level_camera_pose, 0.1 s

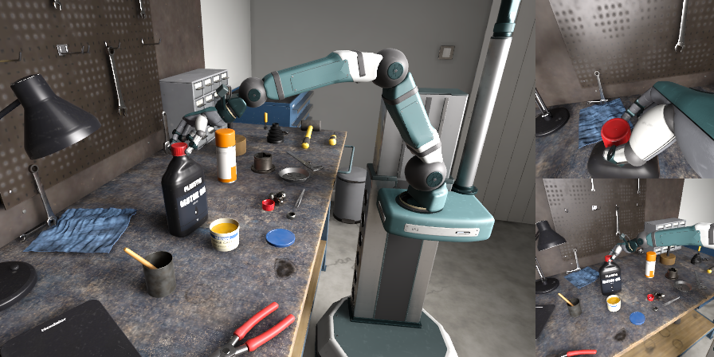R -227 304 862, -46 68 -58, -78 0 62, 30, tips 14 14 125, 15 75 126, 7 44 66. Camera 1400, 0 42 91, 100 0 0
R443576466454568442422500562030t500500500i500500500m500500500

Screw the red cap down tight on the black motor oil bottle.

R443576466454568442422500562032t501499500i500502500
